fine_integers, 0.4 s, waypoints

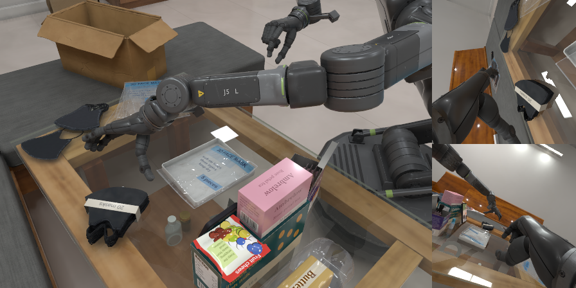R 469 59 197, 25 63 -74, 55 53 64, 18, tips 15 24 124, 15 69 125, 6 43 74, -10 40 66, -22 39 59. L 771 514 135, 23 52 -82, -89 45 4, 96, tips 15 36 106, 21 -130 107, 4 -130 108, -13 -131 104, -31 -125 84. Camera 476 1017 664, 13 -75 -65, -99 -17 0
46897,5866,19715,9887,27279,11312,1762,1487,2374,12428,1522,6935,12526,637,4336,7414,-980,4031,6568,-2162,3939,5942,77137,51399,13471,-13537,22271,4662,9600,1501,3626,10610,2107,-13006,10731,380,-13027,10782,-1270,-13075,10409,-3073,-12486,8359

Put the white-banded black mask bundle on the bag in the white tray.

46851,5873,19700,9887,27287,11319,1760,1504,2444,12411,1480,6934,12529,632,4333,7421,-984,4024,6557,-2099,3944,5871,80879,53770,5038,-13212,22277,4709,9600,1512,3617,10606,2102,-13019,10721,387,-13028,10777,-1263,-13076,10405,-3020,-12424,8436
